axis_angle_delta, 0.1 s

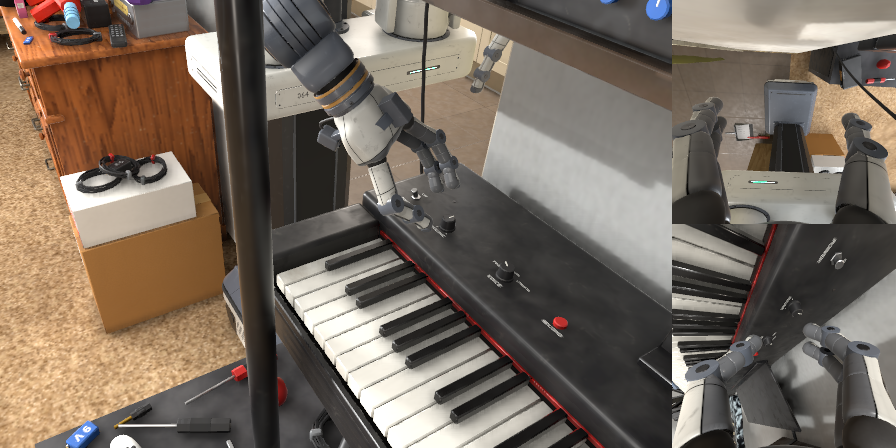R 634 -252 1070, 41 52 -75, -53 81 26, 45, tips 0 -33 145, 12 29 147, -12 29 147. L 429 73 1080, 0 0 -100, 0 -100 0, 126, tips 0 75 145, 12 -74 147, -12 -74 147. Camera 1022 -623 1429, -67 42 -61, 51 86 4

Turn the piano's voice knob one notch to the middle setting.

right position: 4.2 1.1 -0.9; rotation: 0.15 -0.77 0.62 4.0; gripper: 4.2; thumb: 0.0 0.2 0.0; index: 0.0 0.2 0.0; middle: 0.0 0.2 0.0
left position: 0.0 0.0 0.0
